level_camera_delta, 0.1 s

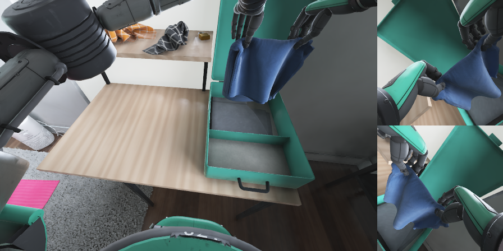R 328 188 470, -5 99 15, -28 -15 95, 4, tips 17 41 123, 21 61 126, 4 59 125, -13 55 122, -28 55 109. L 179 190 486, 5 99 15, -31 16 -94, 2, tips 17 -43 122, 21 -61 126, 5 -59 125, -13 -55 122, -27 -55 109. Base. Head 7 46. Camera 573, -1 78 63, 100 1 0

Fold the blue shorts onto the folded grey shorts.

R504505529503500500496t502525488i499483494m500492497r500499499 L503504531503500499498t501478489i499518493m500509496r500500500 B500500500 E499500
